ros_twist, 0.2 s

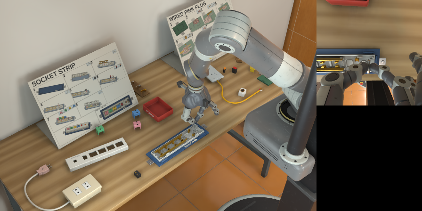R 409 162 69, 1 -6 -100, 5 -100 6, 0, tips 0 -14 175, 30 94 176, 0 10 178, -30 96 176. Base. Camera -527 1008 1318, 60 -42 -68, -58 -82 0

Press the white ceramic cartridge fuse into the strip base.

twist: {linear: {x: -0.058, y: 0.113, z: -0.023}, angular: {x: 0.01, y: 0.02, z: 0.11}}
gripper: {position: 0.000}
thumb: {thumb_x: 0.000, thumb_y: 0.000, thumb_z: 0.000}
index: {index_x: 0.000, index_y: 0.000, index_z: 0.000}
middle: {middle_x: 0.000, middle_y: 0.000, middle_z: 0.000}
ring: {ring_x: 0.000, ring_y: 0.000, ring_z: 0.000}
cmd_vel: {linear: {x: 0.000, y: 0.000}, angular: {z: 0.00}}
